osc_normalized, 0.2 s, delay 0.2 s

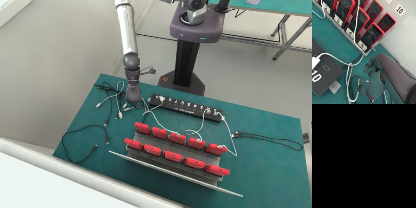R 550 -171 41, 8 3 -100, 97 25 8, 7, tips 18 31 106, 18 62 107, 6 43 74, -10 40 66, -22 39 59. Base. Camera 862 63 754, -42 -18 -89, -29 96 -6

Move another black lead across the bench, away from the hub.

[0.010, 0.011, -0.074, 0.012, -0.008, 0.083, 0.84, 0.000, 0.000, 0.000, 0.000, 0.006, 0.000, 0.000, 0.000, 0.000, 0.000, 0.000, 0.000, 0.000, 0.000, 0.000, 0.000, 0.000, 0.000]
